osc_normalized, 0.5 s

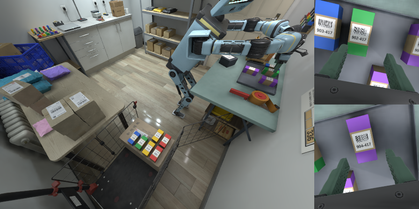R 647 -60 985, 15 -3 -99, -21 -98 0, 61. L 672 95 990, 22 -4 -97, -22 -98 -1, 61. Base. Camera 162 -1155 1490, -29 56 -77, 90 44 -2

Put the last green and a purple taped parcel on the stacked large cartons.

[0.085, 0.011, -0.209, 0.000, 0.000, 0.000, -0.11, 0.110, 0.035, -0.213, 0.000, -0.002, 0.015, -0.11, 0.000, 0.000, 0.000]
